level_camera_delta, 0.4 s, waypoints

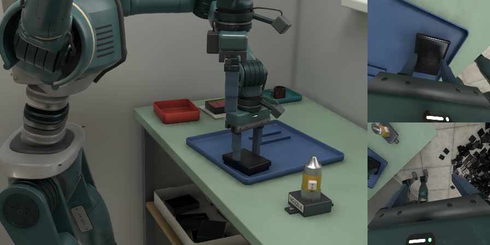R 88 342 1051, 0 100 0, -7 0 -100, 110. L 165 622 1431, 0 100 1, -80 1 -60, 55. Base. Camera 1514, 0 35 94, 100 -1 0

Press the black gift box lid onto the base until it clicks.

R500500500 L499524500 B500500500
